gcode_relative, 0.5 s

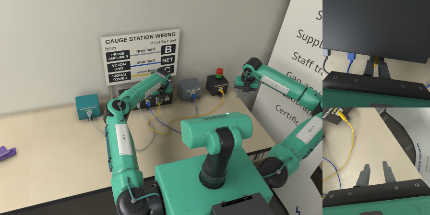R 571 -449 1017, 14 -7 -99, -48 -88 0, 32. L 752 -45 913, 18 0 -98, -1 -100 0, 11. Base. Camera -353 315 1927, 70 -24 -67, -29 -96 3

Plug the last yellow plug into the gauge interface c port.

T1 G91 G1 X0.7 Y-0.1 Z-0.4
T2 G91 G1 X-1.2 Y-0.1 Z-0.2 A0.0 B0.0 C0.0 S0.1
